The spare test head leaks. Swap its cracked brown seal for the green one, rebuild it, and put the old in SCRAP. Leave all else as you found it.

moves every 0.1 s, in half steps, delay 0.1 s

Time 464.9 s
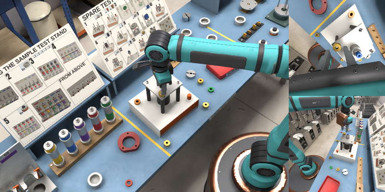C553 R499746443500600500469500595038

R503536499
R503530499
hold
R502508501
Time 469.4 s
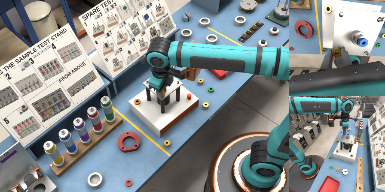C553 R499754443500600500547500588024

hold
hold
hold
R504496498500500500515
R504496498500500500509
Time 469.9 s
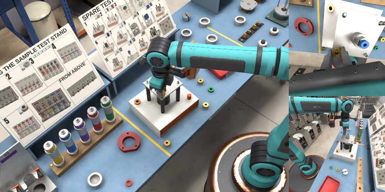C553 R499754443500600500542500591024

hold
hold
R501500502500508500500
R501500502500546500500
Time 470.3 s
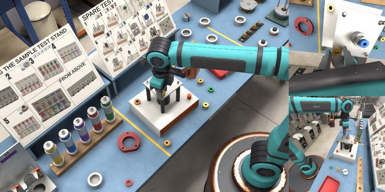C553 R499754443500600500542500591033

R502498499500592500500
R502498499500628500500
R502498499500644500500
R503498500500648500500
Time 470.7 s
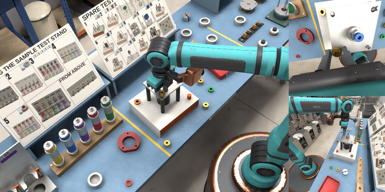C553 R499754443500600500574500568033

R503498499500648500500
R503498499500648500500
R502498500500648502500
R502498500498648502500
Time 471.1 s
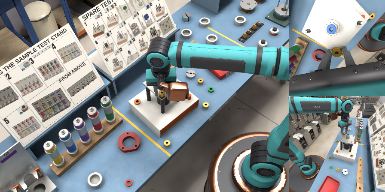C553 R499754443500600500600500492033

R502498499499648503500
R502498499498648501500
R502498499500648500500
R503498500500648500500
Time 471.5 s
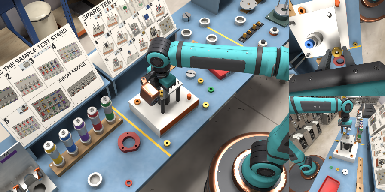C553 R499754443500600500561500421033

R503498499502650501500
R502496500502650500500
R502498500502648500500
R502498500500648502500
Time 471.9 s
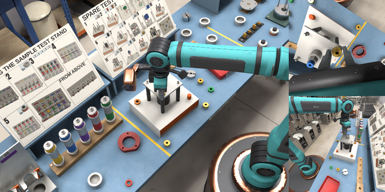C553 R499754443500600500482500402033

R502498499501648502500
R502496499501648502500
R501498499500648500500
R501498498501648498500
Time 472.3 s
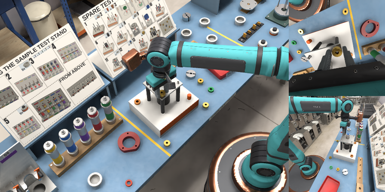C553 R499754443500600499415499447033

R503498499501650498500
R502498500500650498500
R502498500500648500500
R502498499500648500500
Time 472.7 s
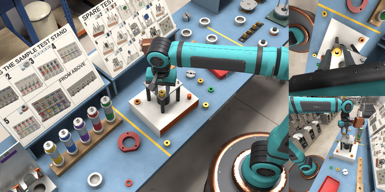C553 R499754443500600499404500528033

R502498499501642497500
R503498500500610497500
R502498501500572497500
R503498499500536500500
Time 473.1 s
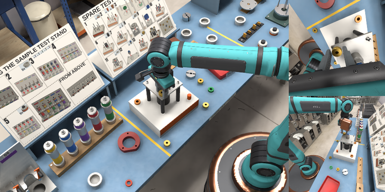C553 R499754443500600500452500588033

hold
hold
R502498501500500500467
hold
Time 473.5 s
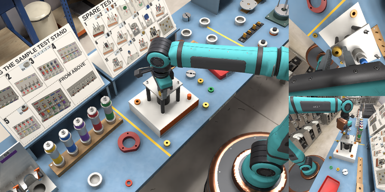C553 R499754443500600500466500594033

hold
hold
R500498500500492500500
R500498500500454500500
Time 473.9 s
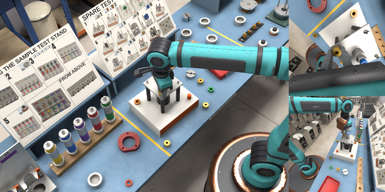C553 R499754443500600500466500594024

R500498500500410500500
R502498501500374500500
R501498498500356500500
R501498498500352500500
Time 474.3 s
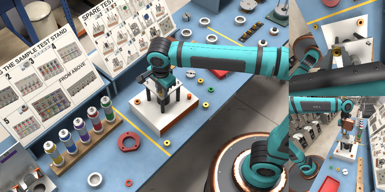C553 R499754443500600500426500568024

R502498499500350500500
R502498499500352500500
R502498500500352500500
R502498500500352500500
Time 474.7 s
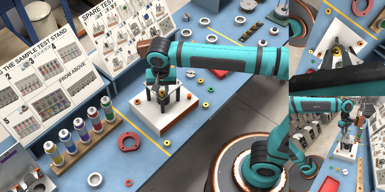C553 R499754443500600500400500491024

R502498498500352500500
R503498499500350500500
R503498500500350500500
R503498500500350500500
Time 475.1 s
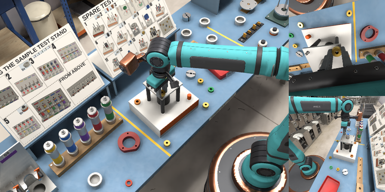C553 R499754443500600500440500420024

R503498501500352500500
R504498499500352500500
R504498500500352500500
R504498500500352500500
